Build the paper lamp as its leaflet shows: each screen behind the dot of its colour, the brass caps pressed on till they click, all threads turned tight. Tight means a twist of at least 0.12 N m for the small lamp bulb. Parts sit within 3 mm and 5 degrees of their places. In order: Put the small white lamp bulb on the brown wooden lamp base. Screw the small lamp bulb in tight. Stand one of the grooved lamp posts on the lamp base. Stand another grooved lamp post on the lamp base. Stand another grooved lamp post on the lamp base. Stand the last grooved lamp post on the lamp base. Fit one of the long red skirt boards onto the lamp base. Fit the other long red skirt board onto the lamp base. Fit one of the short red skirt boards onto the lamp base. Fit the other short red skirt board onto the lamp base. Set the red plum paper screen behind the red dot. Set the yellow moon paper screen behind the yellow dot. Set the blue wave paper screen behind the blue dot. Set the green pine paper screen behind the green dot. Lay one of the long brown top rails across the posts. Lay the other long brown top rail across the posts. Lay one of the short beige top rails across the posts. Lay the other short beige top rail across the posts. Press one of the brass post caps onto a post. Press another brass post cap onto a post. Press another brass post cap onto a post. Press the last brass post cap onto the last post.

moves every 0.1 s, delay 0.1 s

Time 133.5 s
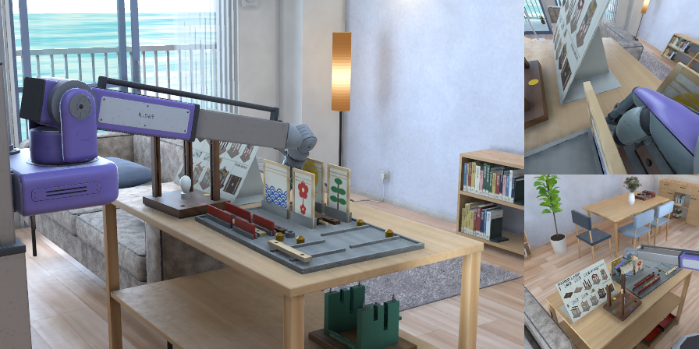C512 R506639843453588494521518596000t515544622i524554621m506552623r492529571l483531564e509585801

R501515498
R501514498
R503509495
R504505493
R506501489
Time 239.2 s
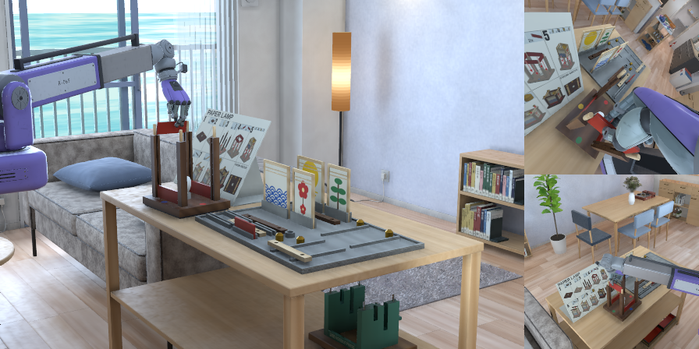C512 R429586869484598515564522426002t515538622i524557622m506555623r492529568l483531560e405533857

R501499499
R500499498501500499500
hold
hold
R500499499500499499500
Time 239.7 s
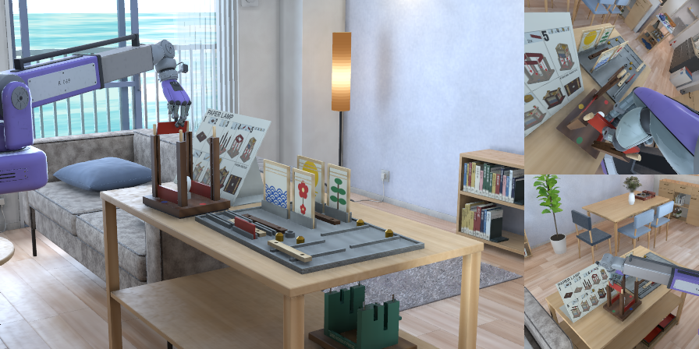C512 R430586869484597516564522426002t515538622i524557622m506555623r492529568l483531560e405533856

R500499499500498499500
R500499498
R499499498501499499500
hold
R499499498501500499500
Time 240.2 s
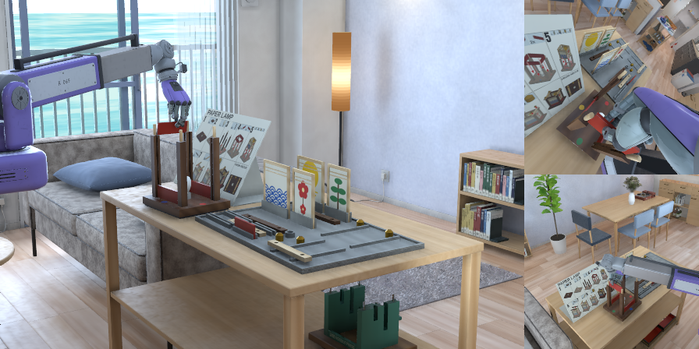C512 R430586869486598516565522428002t515538622i524557622m506555623r492529568l483531560e404533856

hold
hold
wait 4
R500498500499501502500
R501498501498502503500
R501498500498502503500
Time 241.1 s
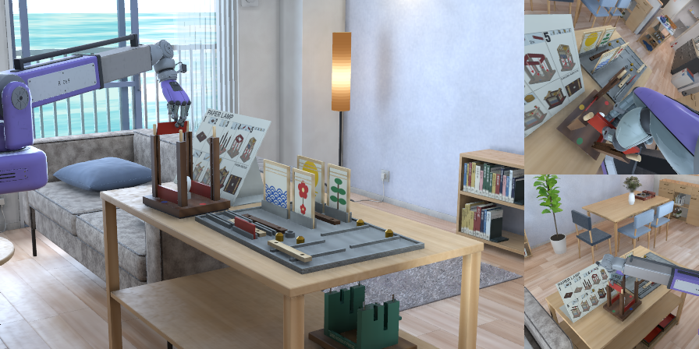C512 R430586869485598516565522427002t515538622i524557622m506555623r492529568l483531560e404533856

hold
hold
hold
Rt500506498i499498499
hold
hold
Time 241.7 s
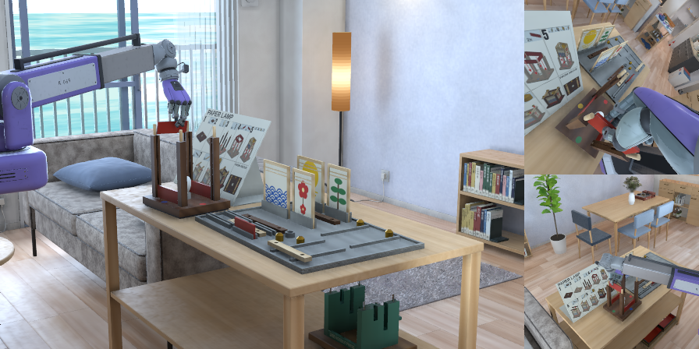C512 R430586869483597515563522426002t515538622i524557622m506555623r492529568l483531560e406533857

hold
hold
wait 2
R500499499500499500500
R500499498500498500500
hold
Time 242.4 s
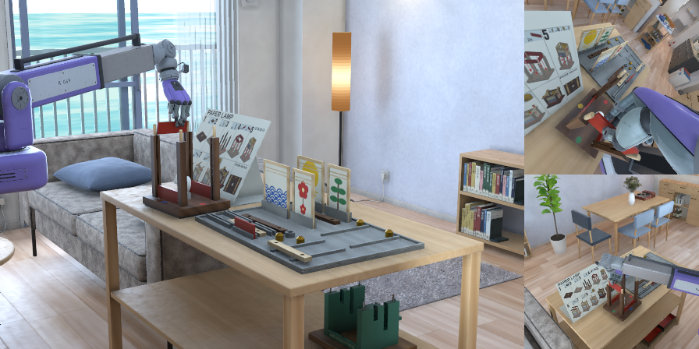C512 R430586869483597515564522426002t515538622i524557621m506555623r492529568l483531560e406533857

R500499498501500499500
R500499498501500499500
hold
R500499498500499500500
R500499499500498500500
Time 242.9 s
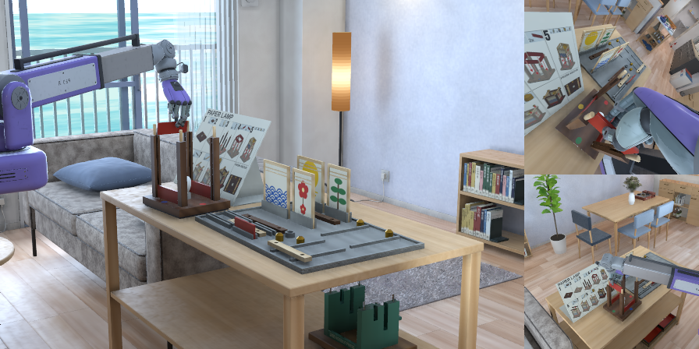C512 R430586869484598515565522427002t515538622i524557621m506555623r492529568l483531560e405533857

R500499498501498499500
R499499498
R499499498501500499500t499506498
R499499499501500499500
hold
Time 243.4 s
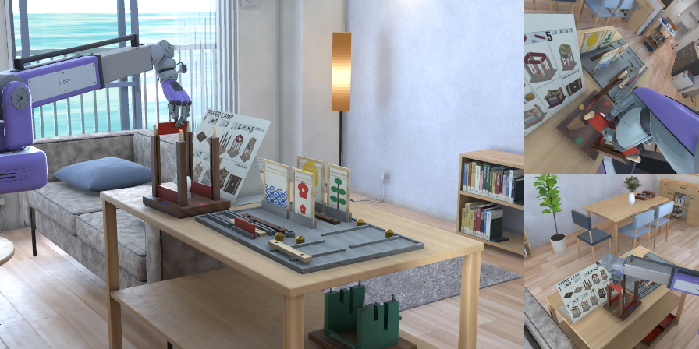C512 R430586869485598516566522428002t515538622i524557621m506555623r492529568l483531560e405533856

hold
hold
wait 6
R499500499499500499500
R499500499498500498500
R499500500497500497500
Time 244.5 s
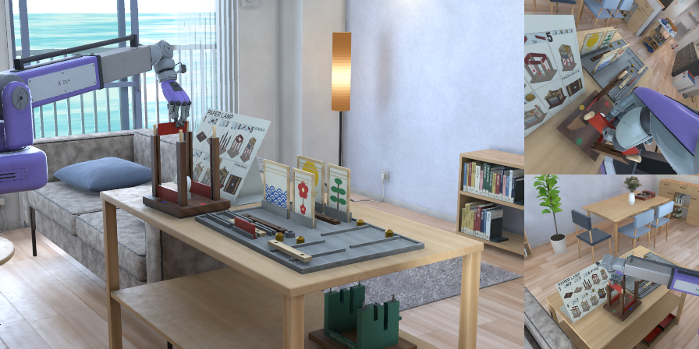C512 R430586869486598515567521428002t515538622i524557621m506555623r492529568l483531560e404534856

R499499500497500497500
R498500500496500497500
R498500500496501497500
R499500500496501497500
R499499500496500497500
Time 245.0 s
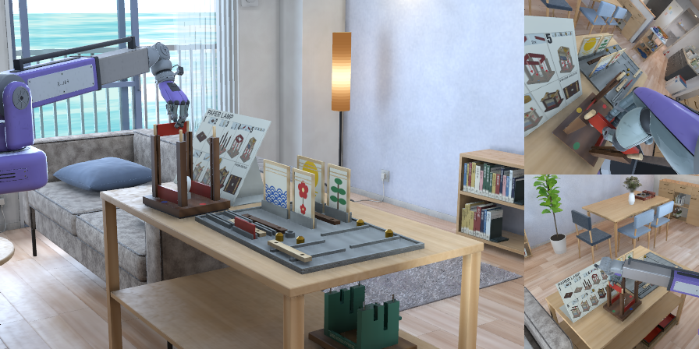C512 R429587869491599509567513427002t515538622i524557621m506555623r492529568l483531560e401535859

R499499501496500497500
R498499501497500497500
R498500501497500497500
R498500500496500497500
R499500500496500497500
